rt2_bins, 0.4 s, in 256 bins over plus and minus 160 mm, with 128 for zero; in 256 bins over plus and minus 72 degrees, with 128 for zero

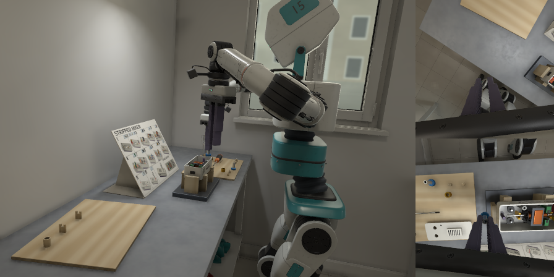R 432 -182 166, 0 -1 -100, 22 97 -1, 12. L 318 320 308, 1 0 -100, 65 -76 0, 15. Base. Camera 167 1175 486, 19 -96 -20, -98 -21 6

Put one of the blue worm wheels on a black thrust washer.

0 123 181 147 128 127 144 255 128 128 128 128 128 128 225 128 128 128
